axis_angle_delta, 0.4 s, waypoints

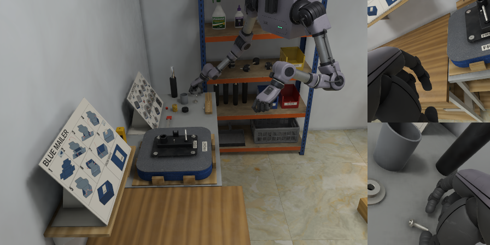R 283 -588 17, 0 0 -100, 84 -54 0, 15, tips 15 25 108, 23 66 110, 5 44 74, -11 40 66, -27 37 60. L 390 331 338, 0 0 -100, -100 0 0, 13, tips 16 -27 108, 23 -66 109, 5 -44 74, -11 -40 66, -27 -38 59. Base. Camera 1277 1406 1143, -34 -78 -52, -90 44 -7

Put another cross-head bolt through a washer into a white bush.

right position: 0.1 0.0 -1.9; rotation: -0.99 0.09 -0.09 0.1; gripper: 1.0; thumb: 0.0 0.2 0.0; index: -0.1 -0.3 0.0; middle: 0.0 0.0 0.0; ring: 0.0 0.0 0.0; little: 0.0 0.0 0.0
left position: 0.0 0.0 0.0; rotation: -0.41 0.66 -0.63 0.7; thumb: 0.0 -0.1 0.0; index: 0.0 0.0 0.0; middle: 0.0 0.0 0.0; ring: 0.0 0.0 0.0; little: 0.0 0.0 0.0
base: 0.0 0.0 0.1
